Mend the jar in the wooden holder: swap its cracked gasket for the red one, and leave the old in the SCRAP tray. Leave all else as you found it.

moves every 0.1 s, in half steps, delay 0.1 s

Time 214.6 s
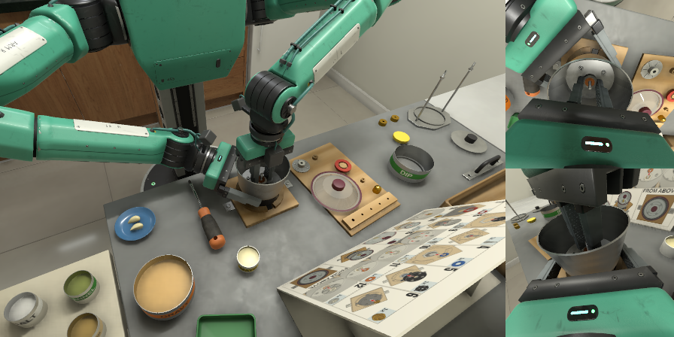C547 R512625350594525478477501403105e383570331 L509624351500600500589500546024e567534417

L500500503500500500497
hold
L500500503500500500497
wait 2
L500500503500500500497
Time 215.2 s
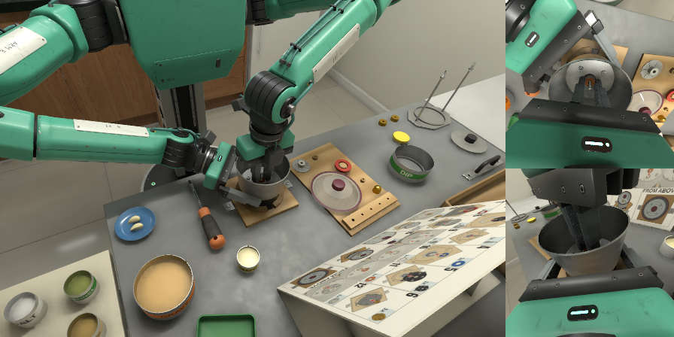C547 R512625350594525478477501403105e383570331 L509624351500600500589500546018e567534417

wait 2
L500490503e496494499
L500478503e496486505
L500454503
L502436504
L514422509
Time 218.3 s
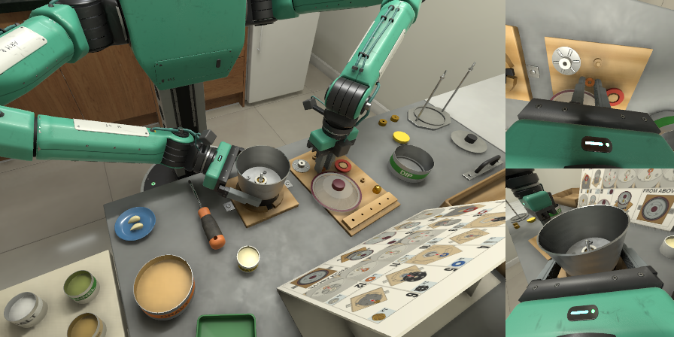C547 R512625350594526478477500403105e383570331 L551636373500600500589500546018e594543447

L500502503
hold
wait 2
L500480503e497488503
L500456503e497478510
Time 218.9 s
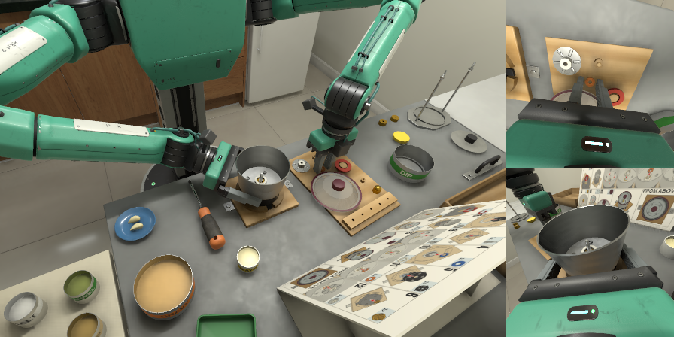C547 R512625350594526478477500403105e383570331 L551636373500600500589500546024e594543447

L499424502e496468517
L499404502e495462522
L494398500e491462516
L487408497e488464508
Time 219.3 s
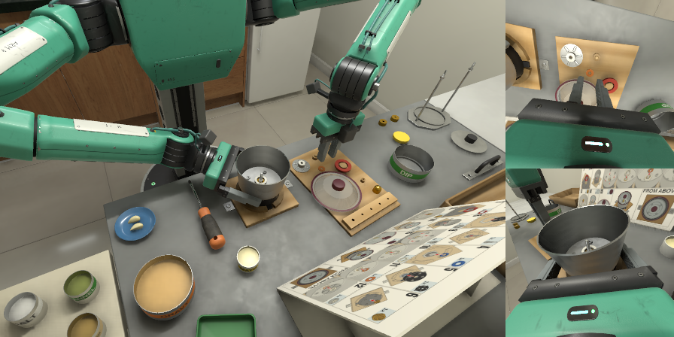C547 R512625350594526478477500403105e383570331 L551625373500600500589500546024e593536451

L473426488e481468489
L457444480500500500511e473474472
L438464468e465480452
L426480461e458484438
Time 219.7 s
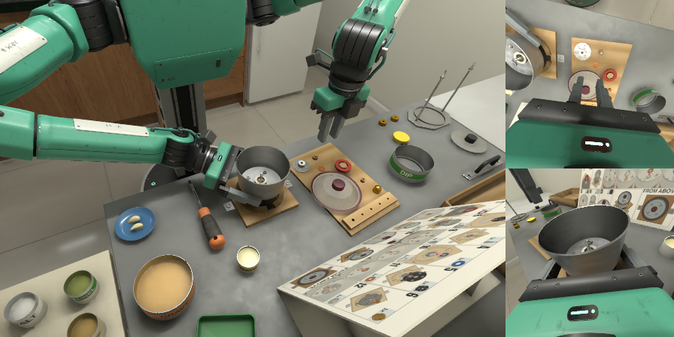C547 R512625350594526478477500403105e383570331 L545606371500600500589500546035e590529451

L417490456e451488428
L411496454e447492424
L410500455e442496425
L411500457e440498429
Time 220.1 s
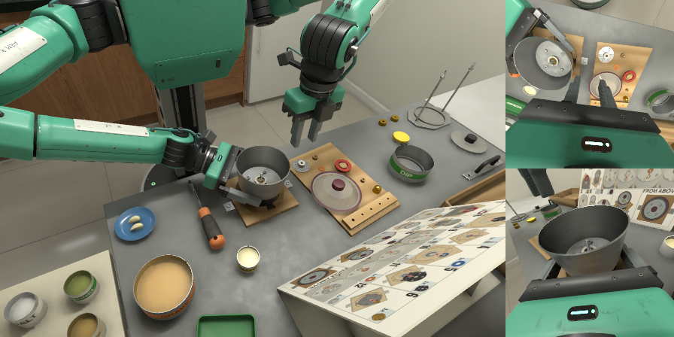C547 R512625350594526478477500403105e383570331 L531604363500600500589500546035e579526437

L418506460e445504435
L432520466e452512442
L459546481e471524457
L482560493e489530470
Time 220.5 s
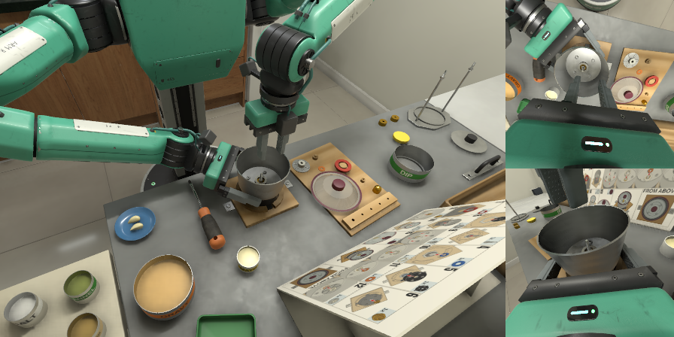C547 R512625350594525478477500403105e384570331 L511606353500600500589499546035e568526423

L497544500e500524484
hold
hold
hold
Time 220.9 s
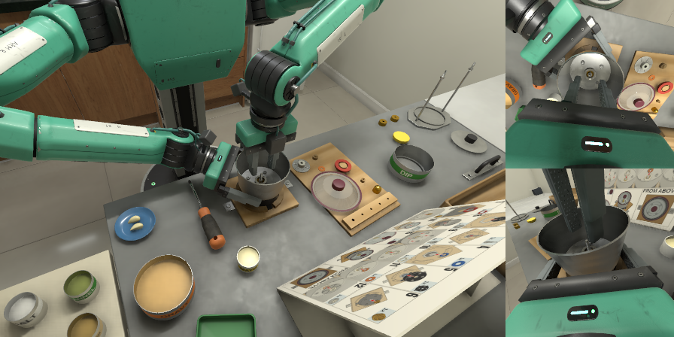C547 R512625350594525478477501403105e383570331 L508615351500600500589500546035e566529419

hold
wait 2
L503498503
hold
hold
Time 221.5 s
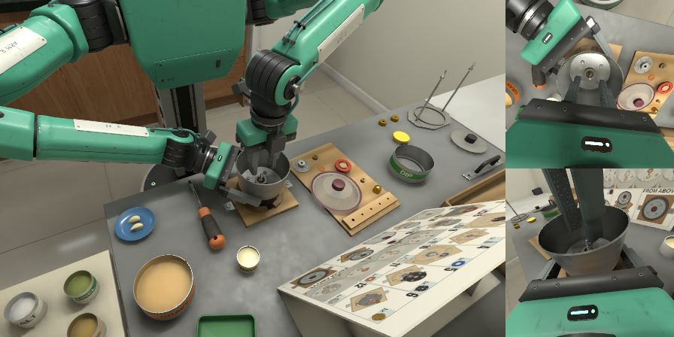C547 R512625350594525478477501403105e383570331 L509614351500600500589500546035e566529419

L500500503
hold
L500514503
L497542503
L497554503
L500544503
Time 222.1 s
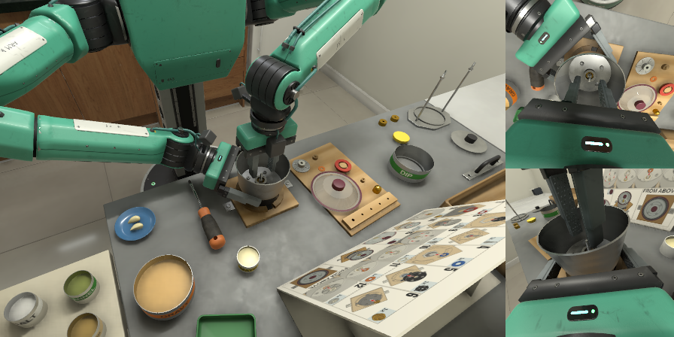C547 R512625350594525478477501403105e383570331 L509617351500600500589500546035e566532418

L502526501e496510492
L502510501e497504495
hold
hold
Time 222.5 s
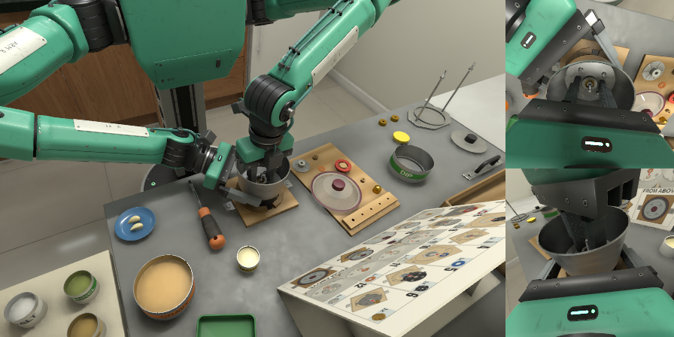C547 R512625350594525478477501403105e383570331 L508625351500600500589500546035e566534416

hold
L500498503500500500495
hold
L500498503500500500495
hold
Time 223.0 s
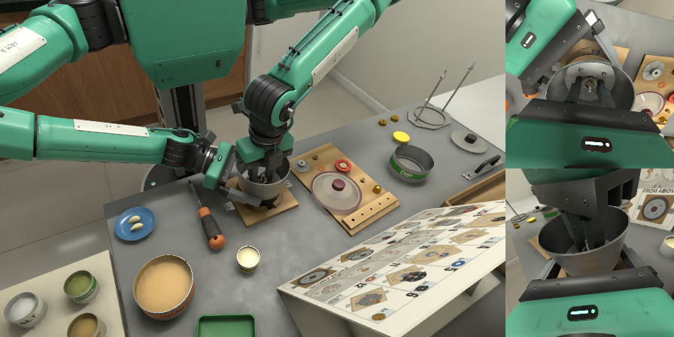C547 R512625350594525478477501403105e383570331 L509625351500600500589500546030e566534416

L500498503500500500495
hold
L500498503500500500495
L500498503500500500504
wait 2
R500504503499500502504 L500494503
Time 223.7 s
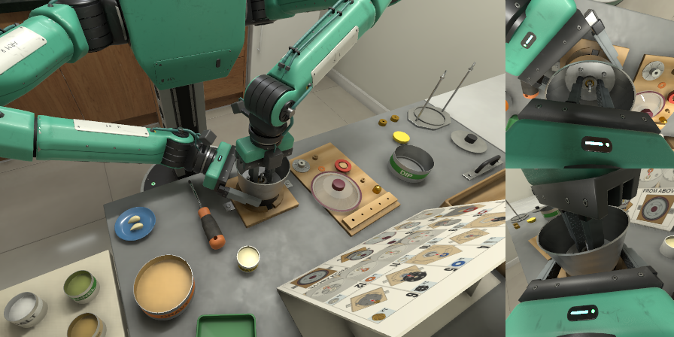C547 R512625350594525478477501403105e383570331 L509625351500600500589500546027e566534416

R500506503 L500490503
L500484503
R500506503 L500480503
L502480501
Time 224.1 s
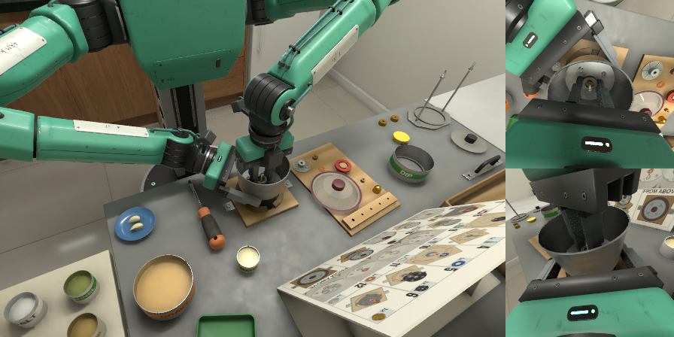C547 R512625350594525478478500403105e383571331 L509625352500600500589500546027e566534417

L502482501
L500492503
hold
hold
hold
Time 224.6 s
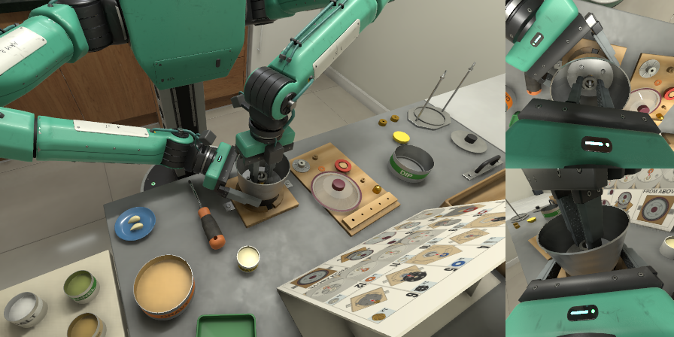C547 R512625350594525478478500403105e383571331 L508622351500600500589500546027e566533417

R500502503 L502490501
R500498503500502503510 L502478501
L500462503
R499494502 L500448506e500478513
R485492506 L511430512e507470526
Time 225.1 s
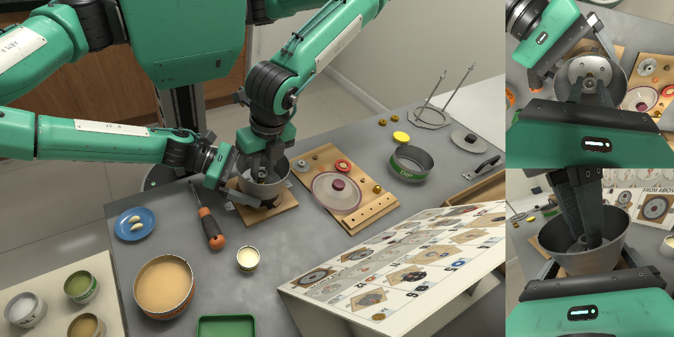C547 R512625350594526478477500403110e384570331 L509619351500600500589500546027e566531418

R469488508 L524422521e517468538
R460484511 L549446541e537478552
R456482512 L570476556e555490565
R449482514 L584496565e564502573
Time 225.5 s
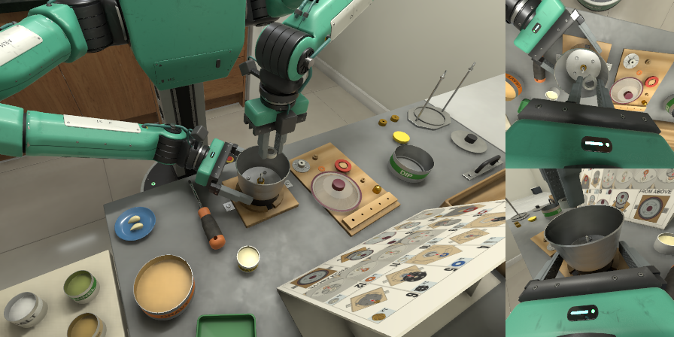C547 R508624351594526478477500403110e378568332 L512605354500600500589500546027e570525427

R442478514 L590498568e566508579
R435464503 L590500570e564512585
R434448491 L590500570500500500500e559514589
R434438479 L588500569e552518588
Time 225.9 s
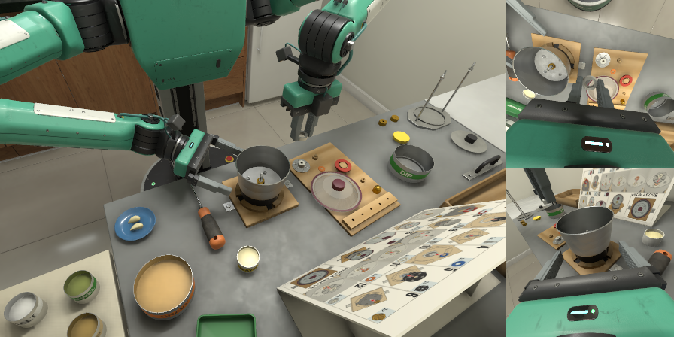C547 R495618353594526478477500403110e364565336 L533604369500600500589500546027e584525444

R437432473 L585504566e546522585
R436430470 L575512557e536526569
R436428470e409476565 L562522547e529528556
R436428467e411486569 L550548540e525534539
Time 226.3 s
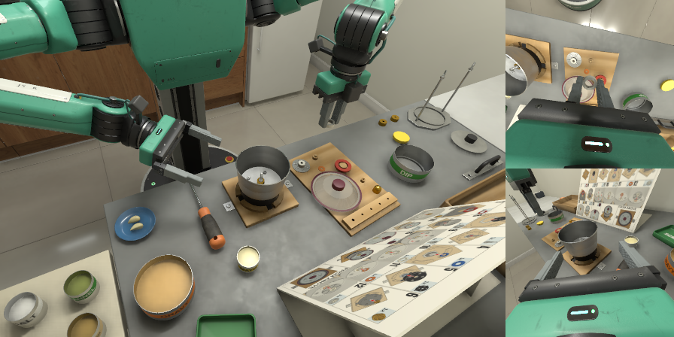C547 R481605348594526478477500403110e343557347 L550605383500600499589501546027e595530463

R441434471e425490565 L537574531e522538524
R464456483498500499500 L521596518e523556501
R488482495 L509598508e520566483
L502566501
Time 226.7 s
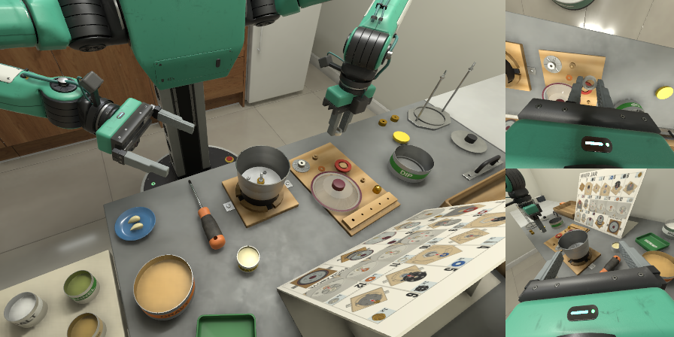C547 R470593342594526478477500403110e328554360 L558616389500600500589500546027e600538469

L500524500
hold
hold
hold
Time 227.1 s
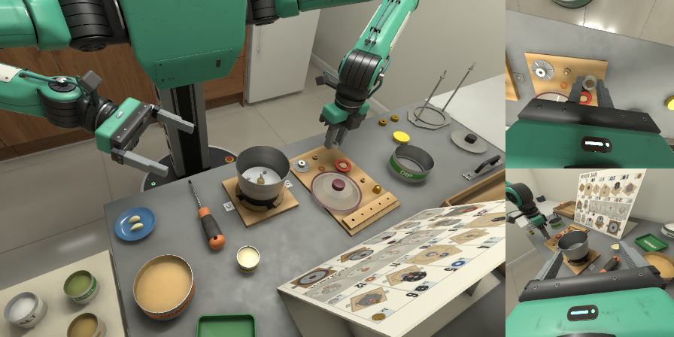C547 R469592342594526478477500403110e328554360 L559628389500600500589500546027e601544467

hold
R500500500
L499498502
hold
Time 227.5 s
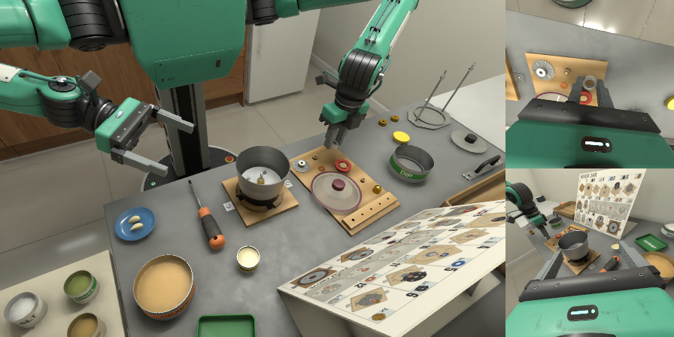C547 R469592342594526478477500403110e328554360 L559628389500600500589500546027e601544467

R499498502
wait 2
L500522503
L502542504
L503542503
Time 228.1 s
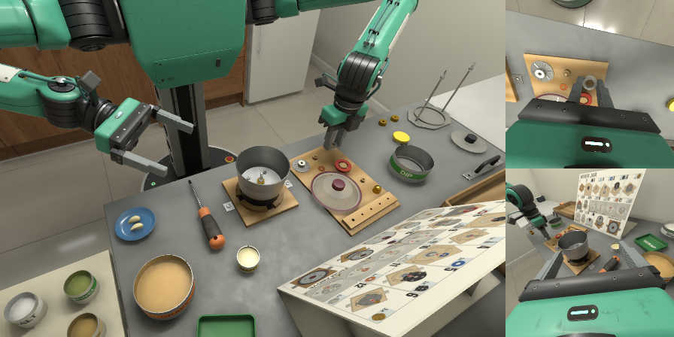C547 R469592342594526478477500403110e328554360 L559629389500600500589500546027e601545467

L502528501
L499512502
L497502503500500500510
L499502502500500500508
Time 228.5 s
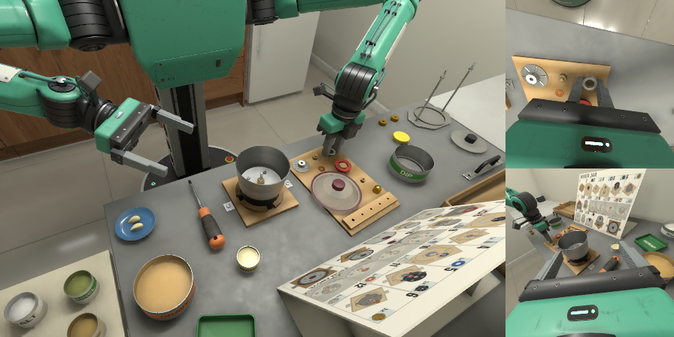C547 R469592342594526478477500403110e328554360 L559636389500600500589500546029e602548466

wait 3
L500500503
hold
hold
L499480502
L499454502
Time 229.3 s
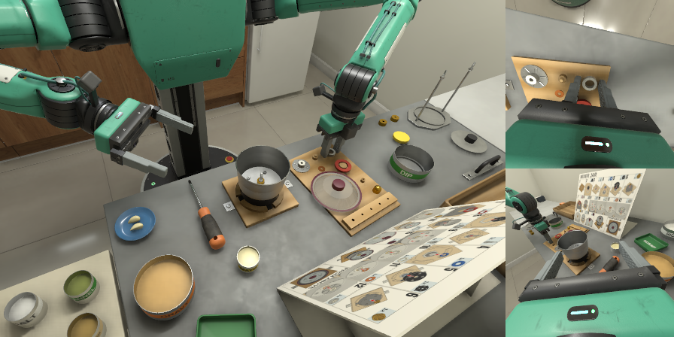C547 R469592342594526478477500403110e328554360 L559636389500600500589500546035e602548465

R499498502 L499422502e494468516
L499402502e490458518
L494398498e488458514
L485408493e487464500
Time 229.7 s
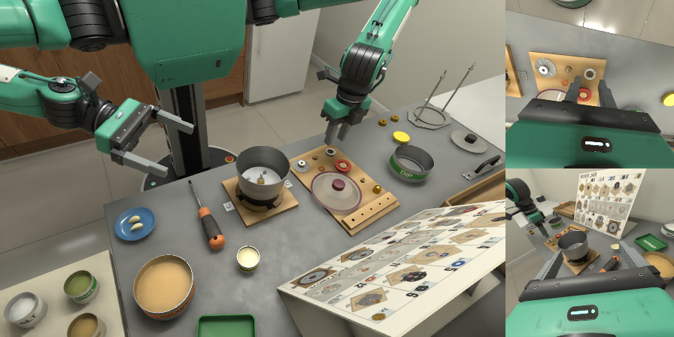C547 R469592342594526478477500403110e328554360 L559625389500600500589500546035e601542469

L471426481e482466477
L458446470500500500495e476468457
L440468457e470472436
L427484447500500500495e463476419
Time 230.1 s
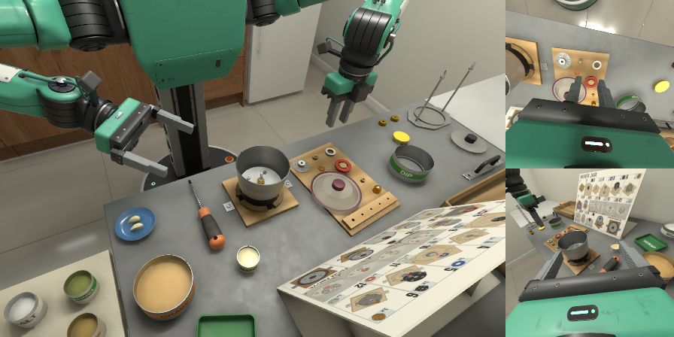C547 R469592342594526478477500403110e328554360 L553606385500600500589500546030e597534466

L420492440e457480409
L415498439500500500495e452486408
L414498438e448488409
L414500438499500502495e444492411
